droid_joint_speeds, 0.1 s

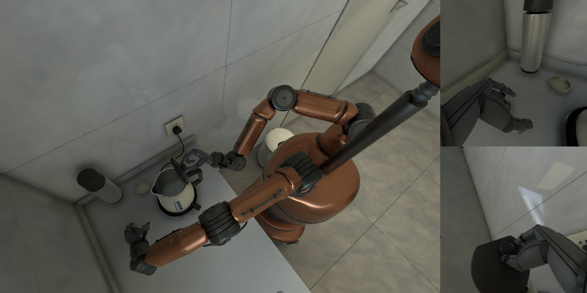R joints -36 91 35 85 -22 -72 27, 303 466 282, -6 100 3, 88 3 48, 3, tips 12 28 105, 13 52 105, 6 37 61, -8 33 55. L joints 84 58 9 53 -134 -51 135, 284 718 67, 44 -52 -73, -61 -77 18, 36, tips 12 -6 105, 13 -72 106, 5 -36 62, -8 -34 55. Torso joints 154. Camera 8 573 1016, 34 -32 -89, -61 -79 5

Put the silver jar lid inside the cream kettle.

[0.00, 0.00, 0.00, 0.00, 0.00, 0.00, 0.01, 0.98, 0.000, 0.000, 0.000, 0.000, 0.000, 0.000, 0.000, 0.000, 0.000, 0.000, 0.000, 0.000, -0.12, 0.04, 0.02, 0.00, 0.06, 0.06, -0.06, 0.50, -0.001, 0.052, -0.001, 0.000, -0.058, 0.000, 0.000, 0.000, 0.000, 0.000, 0.000, 0.000, 0.000]
